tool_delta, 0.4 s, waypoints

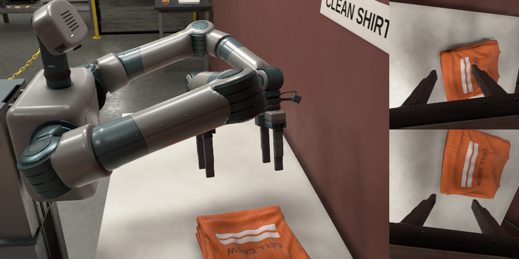R 30 676 982, 8 94 -32, 20 -33 -92, 90. L 237 676 1016, 7 94 -32, 20 -33 -92, 88. Base. Camera 1733, 0 48 88, 100 1 0

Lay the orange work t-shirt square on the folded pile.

R501514485502500500500 L500514485502500500503 B500500500
